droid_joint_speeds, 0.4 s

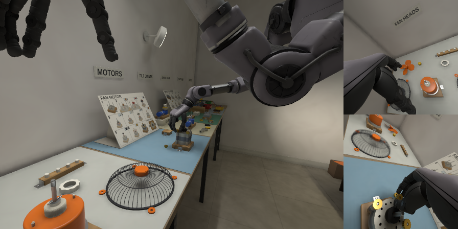R joints -21 50 105 56 -44 -16, 387 -452 105, -1 -1 -100, 92 39 -1, 15, tips 16 32 124, 22 62 125, 5 61 124, -12 42 57, -28 40 52. L joints 40 -20 98 -20 -101 -3, 603 157 394, 0 0 -100, -100 0 0, 96, tips 15 12 123, 26 -105 124, 5 -106 125, -16 -106 122, -40 -102 103. Torso joints 605. Base. Camera 468 399 360, -5 -98 -20, -100 4 5

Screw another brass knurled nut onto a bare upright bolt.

[0.80, -0.15, -0.69, 0.96, -1.43, -2.39, 0.84, 0.000, 0.000, 0.000, 0.000, 0.000, 0.000, 0.000, 0.000, 0.000, 0.000, 0.000, 0.000, 0.000, 0.000, 0.000, 0.00, 0.00, 0.00, 0.00, 0.00, 0.00, 0.00, 0.000, 0.000, 0.000, 0.000, 0.000, 0.000, 0.000, 0.000, 0.000, 0.000, 0.000, 0.000, 0.000, 0.000, 0.000, 0.000, 0.000, 0.000, 0.000]
